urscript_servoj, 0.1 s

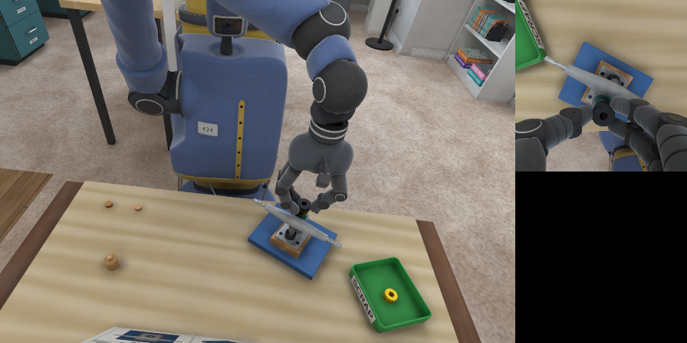R joints 157 -1 -122 100 -40 60 -60, 572 198 135, -1 0 -100, -17 -99 0, 19, tips 0 -21 176, 15 21 178, -15 20 178. Torso joints 226. Camera 1000 58 625, -72 6 -69, 0 100 8
servoj([2.7380, -0.0223, -2.1267, 1.7495, -0.6943, 1.0554, -1.0492])
rq_move(223)
set_thumb([0.000, -0.021, 0.176])
set_index([0.015, 0.021, 0.178])
set_middle([-0.015, 0.020, 0.178])
set_torso([0.226])

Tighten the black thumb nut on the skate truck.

servoj([2.6918, -0.0041, -2.0640, 1.7382, -0.8206, 1.0284, -0.6452])
rq_move(248)
set_thumb([0.000, -0.011, 0.173])
set_index([0.015, 0.013, 0.175])
set_middle([-0.015, 0.011, 0.175])
